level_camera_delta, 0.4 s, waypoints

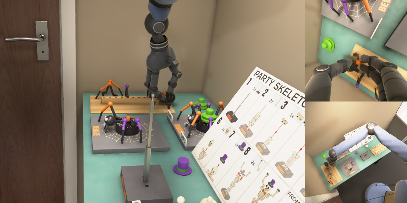R 78 395 1097, 20 95 25, -81 31 -51, 22, tips 0 -23 176, 15 22 178, -15 21 178. Base. Camera 1276, 3 37 93, 100 -8 0

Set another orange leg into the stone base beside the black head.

R500500500500500500490t500505500i500495500m500496500 B500500500
